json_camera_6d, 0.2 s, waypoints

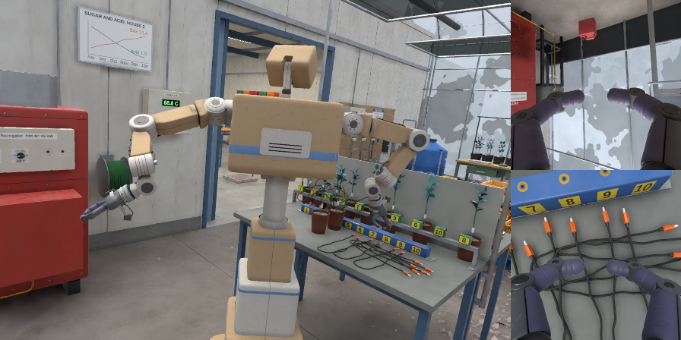R 598 279 1580, 32 87 38, 46 21 -86, 23, tips 0 -21 130, 0 19 130. L -581 157 1122, -88 46 -14, 25 20 -95, 25, tips 0 21 130, 0 -20 131. Base. Camera 625, 9 -98 -18
{"right": {"position": [0.598, 0.279, 1.580], "rotation": [0.825, -0.455, 0.335, 0.464, 0.208, -0.861], "gripper": 0.023, "thumb": [0.000, -0.021, 0.130], "index": [0.000, 0.019, 0.130]}, "left": {"position": [-0.581, 0.157, 1.122], "rotation": [0.409, 0.864, 0.292, 0.254, 0.200, -0.946], "gripper": 0.025, "thumb": [0.000, 0.021, 0.130], "index": [0.000, -0.020, 0.131]}, "base": [0.000, 0.000, 0.000]}

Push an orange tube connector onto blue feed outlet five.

{"right": {"position": [0.582, 0.278, 1.629], "rotation": [0.787, -0.567, 0.243, 0.423, 0.209, -0.882], "gripper": 0.024, "thumb": [0.000, -0.021, 0.130], "index": [0.000, 0.019, 0.131]}, "left": {"position": [-0.581, 0.157, 1.122], "rotation": [0.410, 0.865, 0.291, 0.254, 0.199, -0.947], "gripper": 0.025, "thumb": [0.000, 0.021, 0.131], "index": [0.000, -0.021, 0.131]}, "base": [0.000, 0.000, 0.000]}
